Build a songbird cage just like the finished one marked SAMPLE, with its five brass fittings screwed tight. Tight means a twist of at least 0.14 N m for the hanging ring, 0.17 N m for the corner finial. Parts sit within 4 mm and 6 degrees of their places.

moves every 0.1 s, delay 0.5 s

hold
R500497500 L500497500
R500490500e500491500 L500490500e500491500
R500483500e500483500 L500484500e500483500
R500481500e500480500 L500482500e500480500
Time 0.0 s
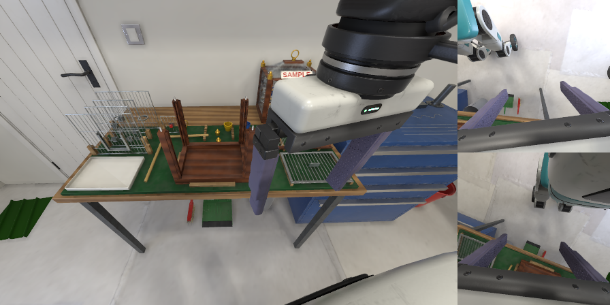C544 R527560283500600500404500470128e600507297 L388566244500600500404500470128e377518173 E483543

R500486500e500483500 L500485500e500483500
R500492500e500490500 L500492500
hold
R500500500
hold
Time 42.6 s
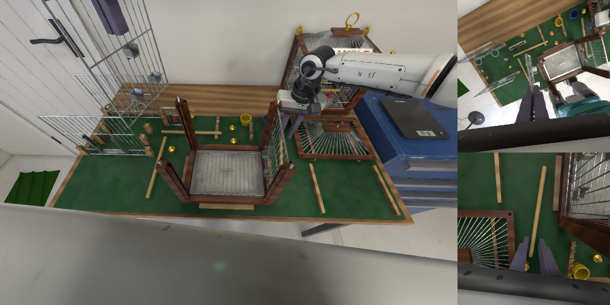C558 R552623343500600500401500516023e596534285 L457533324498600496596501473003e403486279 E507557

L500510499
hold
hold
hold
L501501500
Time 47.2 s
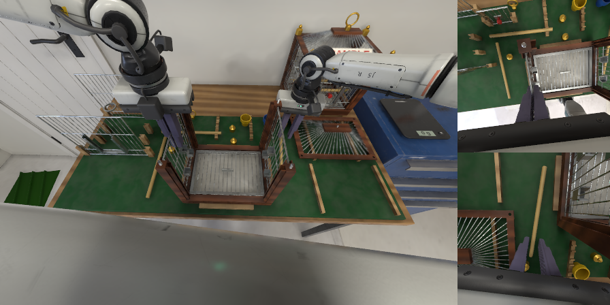C558 R552623343500600500401500516023e596534286 L467591310501600500600499498003e400499287 E507557

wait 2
L500487500
L500474500
L500465500
L499463500
L493471502
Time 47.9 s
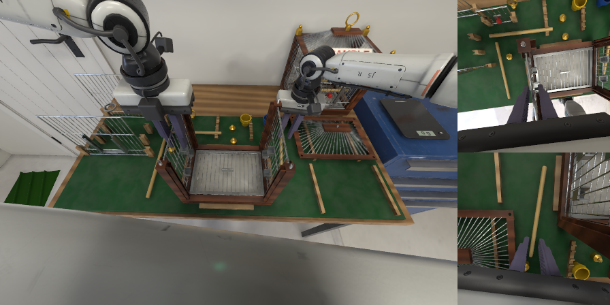C558 R552623343500600500401500516023e596534286 L467591310501600499600499498022e400499287 E507557

L486484504
L477499506e485505490
L470512509500500501500e481510490
L467526509e478519493
L467537509e476531496
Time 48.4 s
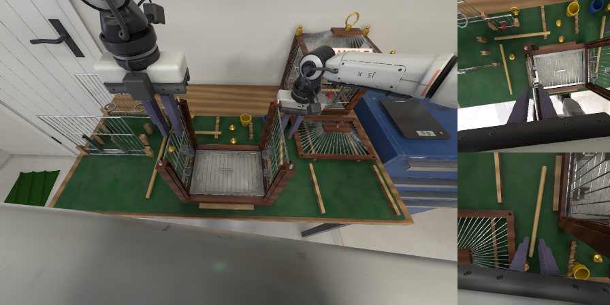C558 R552623343500600500401500516023e596534286 L467578310501600500600499498022e398495283 E507557

L469544508e477539498
L472547508e481537498
L477549506e486533499
L482551505501500501500e492531502
L485551504e495526502
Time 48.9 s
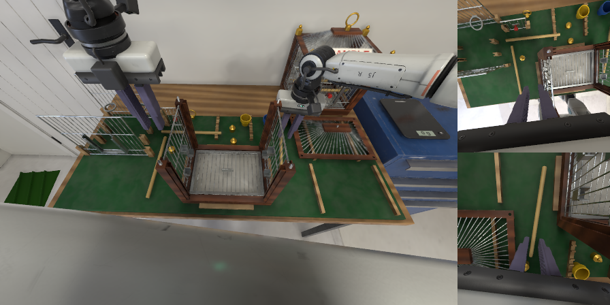C558 R552623343500600500401500516023e596534286 L454579314501600500600499498022e389500278 E507557

L487547504e497526502
Re498496501 L491537503e498520502
L494525502
L497512501
hold
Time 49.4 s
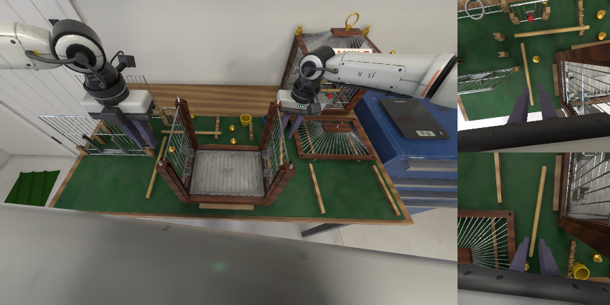C558 R552623343500600500401500516023e596534286 L441605317500600499600500497022e380519277 E507557

hold
hold
hold
L500508500
L500516500
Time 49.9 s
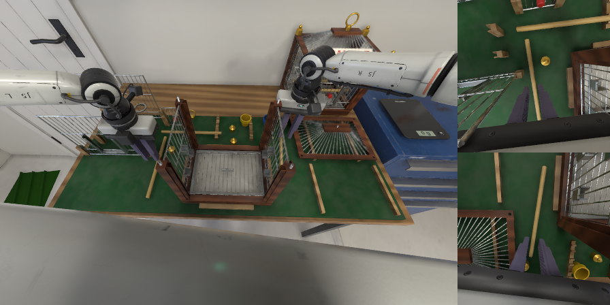C558 R552623343500600500401500516023e596533286 L436623319500600500600500497022e379527278 E507557

L500522501
L500523501
L500519500
L500514500501500500478
L500508500
L500503500
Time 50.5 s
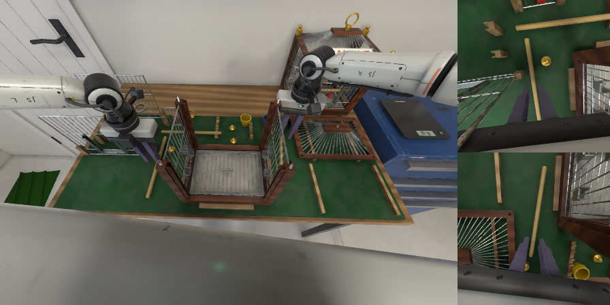C558 R552623343500600500401500516023e596533286 L436626319500600500600500497022e380529279 E507557

hold
hold
hold
hold
L500489500500501500500
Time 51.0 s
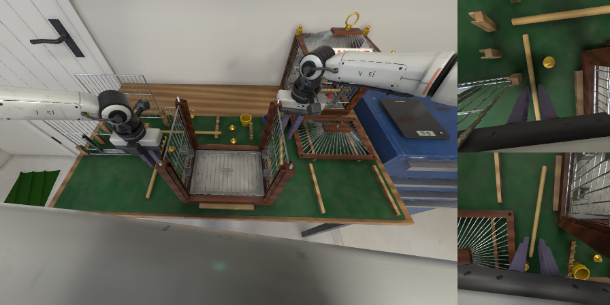C558 R552623343500600500401500516023e596533286 L436635319500600500600500497014e381532281 E507557

L501476499500502500500
L501464496500505500500
L502456492499509500500
L502451491499512500500
L502449490499512500500
L502448490499512500500
L503448490499513501500
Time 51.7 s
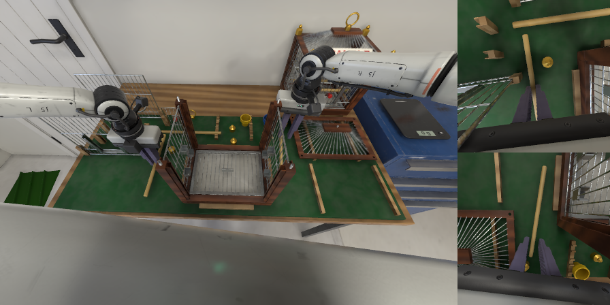C558 R552623343500600500401500516023e596533286 L436630319500600501600500496011e380530280 E507557

L503449490499513501500
L505449490499513500500e500484495
L510450492499514500500e505480501
L516453494499516501500e511477508
L524460496499518501500
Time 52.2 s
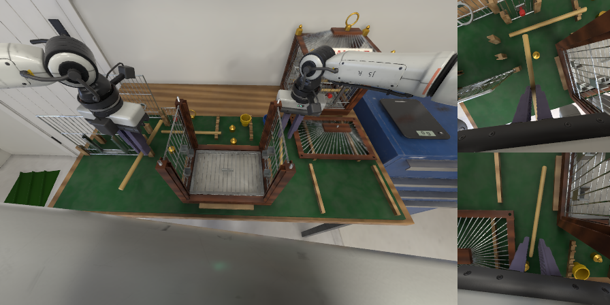C558 R552623343500600500401500516023e596533286 L437604314501600501597499476011e375524272 E507557

L530467499500518500500
L535476502500517499500
L539483505500517499500
L543490507500518500500
L546494508500518500500e537485525
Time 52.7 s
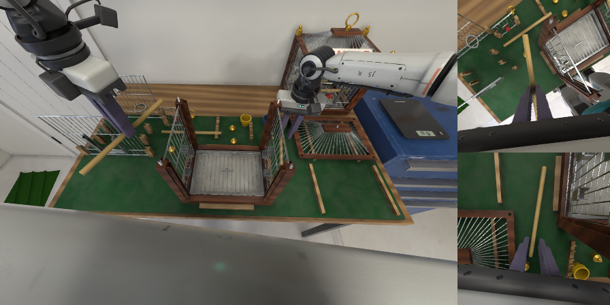C557 R552623343500600500401500516023e596533286 L442577310500600500587500451011e377515271 E507557

L547495509500518499500e539487523
L546495509500518499500e540490521
L546495508500517499500
L546496508501517499500
L544497508501518499500
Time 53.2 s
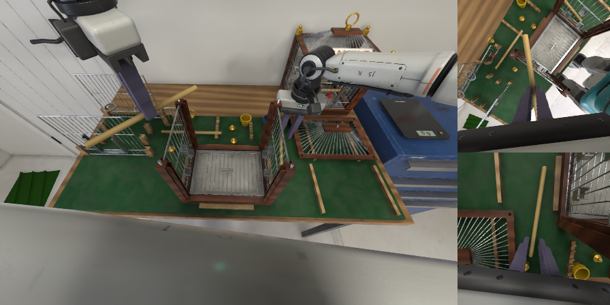C558 R552623343500600500401500516023e596533286 L461564311500600500566500425011e392505284 E507557

L539500507500518499500
L528506505500517499500
L516513503501517499500
L507518502501516500500
L502521500500514500500
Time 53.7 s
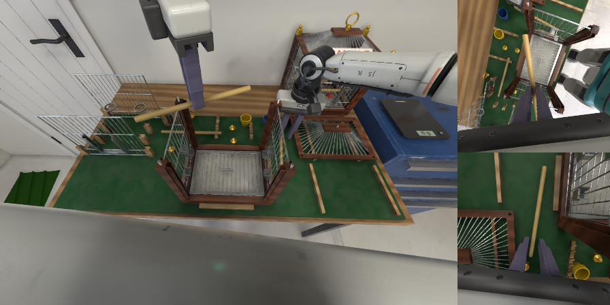C558 R552623343500600500401500516023e596533286 L487562315500600500537500407011e415499295 E507557

L500521500500509500500
L499518500
L499511500
hold
hold
